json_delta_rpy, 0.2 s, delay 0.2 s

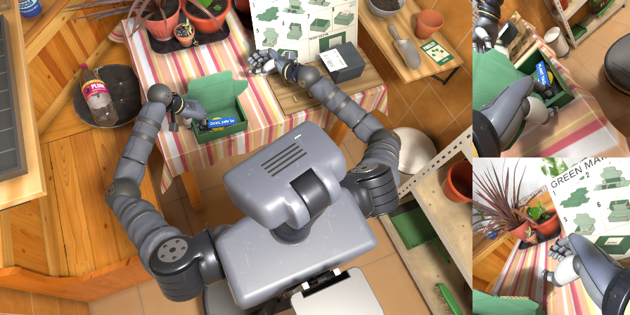R 667 -198 889, 36 82 -45, 92 -40 1, 32, tips 15 23 124, 21 70 125, 4 71 125, -13 71 122, -28 73 109. L 557 57 797, 2 11 -99, 9 99 11, 4, tips 16 -37 124, 23 -56 124, 6 -55 122, -10 -43 56, -22 -42 51. Base. Camera -84 161 1880, 40 -16 -90, -38 -93 0

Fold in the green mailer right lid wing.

{"right": {"position": {"x": -0.7, "y": -0.6, "z": -0.1}}, "left": {"position": {"x": 0.1, "y": -0.9, "z": -4.8}, "rotation": {"roll": 1.0, "pitch": 0.3, "yaw": 0.1}, "grip": 0.00}}
